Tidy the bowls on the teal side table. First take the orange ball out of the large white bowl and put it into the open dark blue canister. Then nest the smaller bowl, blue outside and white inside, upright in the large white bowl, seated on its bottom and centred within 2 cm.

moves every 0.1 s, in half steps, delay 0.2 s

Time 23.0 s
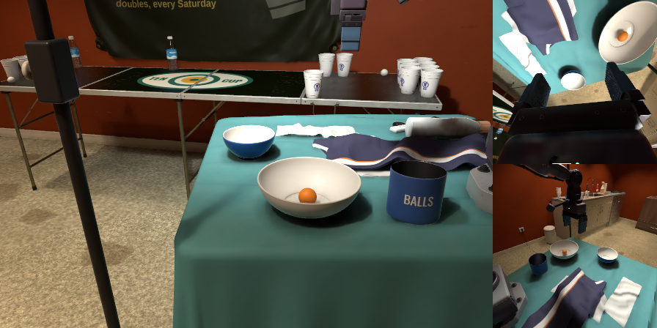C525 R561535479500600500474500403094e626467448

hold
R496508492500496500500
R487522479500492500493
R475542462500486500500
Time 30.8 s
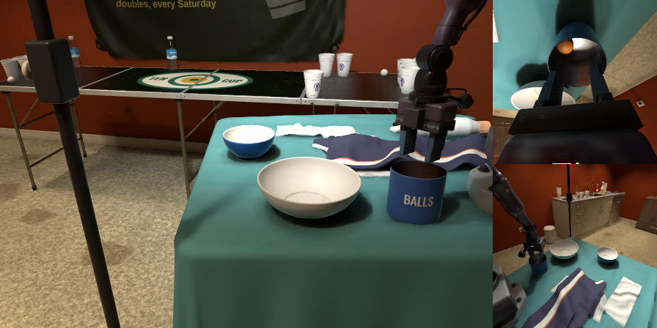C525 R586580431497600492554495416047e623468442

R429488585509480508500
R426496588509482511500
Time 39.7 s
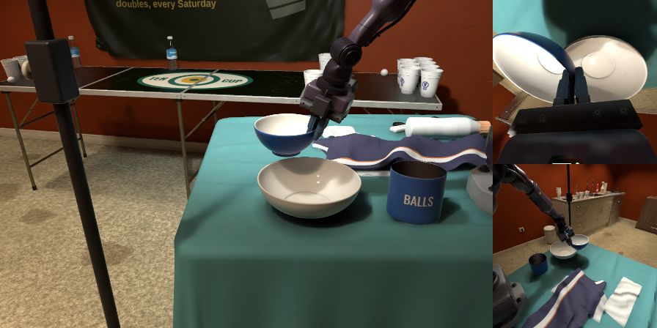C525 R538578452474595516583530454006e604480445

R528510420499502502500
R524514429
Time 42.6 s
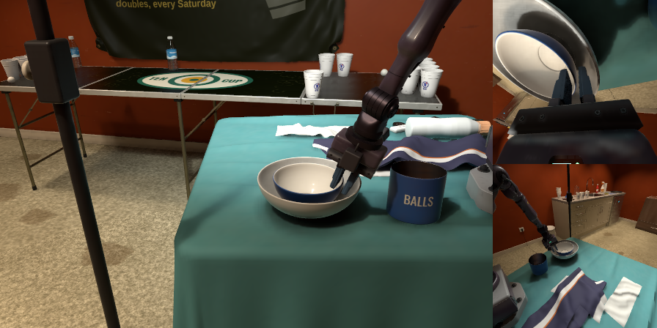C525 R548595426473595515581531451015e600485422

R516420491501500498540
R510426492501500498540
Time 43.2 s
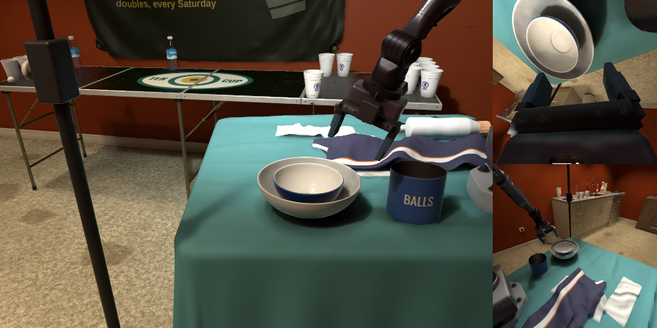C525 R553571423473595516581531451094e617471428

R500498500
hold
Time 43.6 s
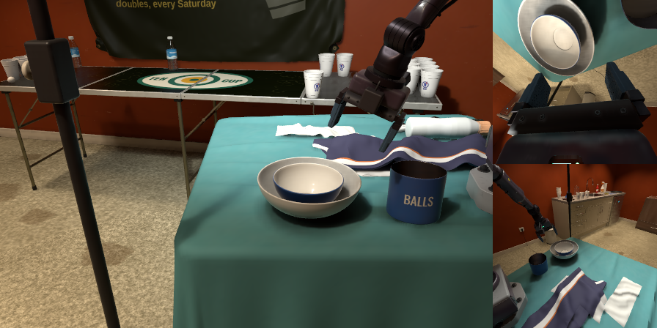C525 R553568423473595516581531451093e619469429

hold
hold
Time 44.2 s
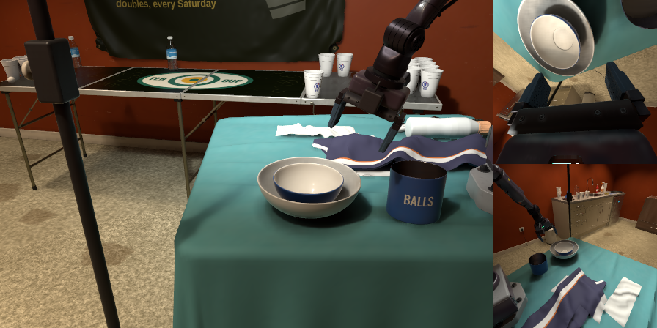C525 R553568423473595516581531451093e619470428

done
